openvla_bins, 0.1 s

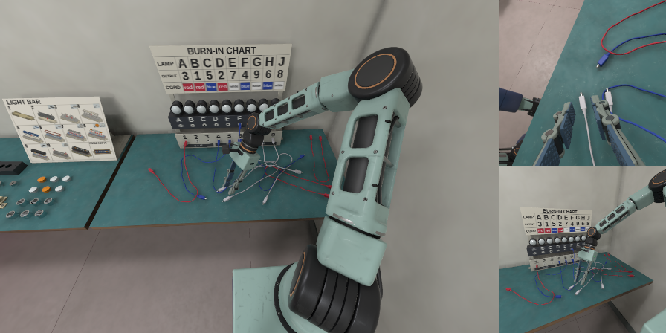R -80 79 755, -40 78 48, -58 -62 53, 30. Camera 709, 0 -64 -77

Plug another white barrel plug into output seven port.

128 131 131 128 128 128 55
